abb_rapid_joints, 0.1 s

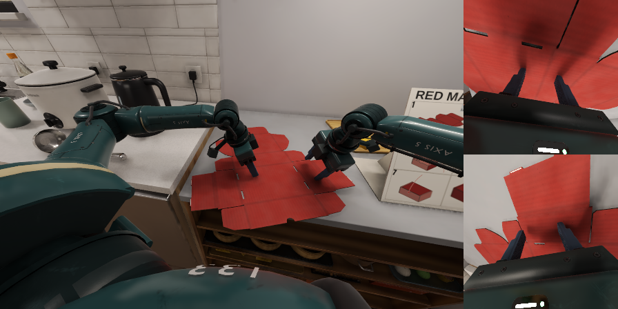R joints 96 16 -99 80 -89 68 -66, 550 9 907, 23 21 -95, -71 -63 -31, 65. L joints 81 60 -81 117 -97 70 9, 454 186 898, 26 -30 -92, 75 66 0, 59. Torso joints 325. Base. Head 32 40. Camera 100 45 1263, 65 41 -64, 53 -85 0
T_ROB_R: MoveAbsJ [96.5,15.6,-98.7,79.9,-89.5,67.6,-66.2], vmax, fine, tool0;
T_ROB_R: g_MoveTo 65.1;
T_ROB_L: MoveAbsJ [80.7,60.1,-81.3,117.3,-97.3,69.7,8.6], vmax, fine, tool0;
T_ROB_L: g_MoveTo 58.9;
Set_torso [325.4];
Set_base [0.0,0.0,0.0];
Set_head [32.0,40.1];

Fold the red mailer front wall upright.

T_ROB_R: MoveAbsJ [97.2,18.0,-100.2,85.6,-92.1,67.3,-56.4], vmax, fine, tool0;
T_ROB_R: g_MoveTo 66.1;
T_ROB_L: MoveAbsJ [80.2,58.7,-81.3,113.7,-94.8,69.6,0.4], vmax, fine, tool0;
T_ROB_L: g_MoveTo 58.7;
Set_base [0.3,-0.1,0.0];
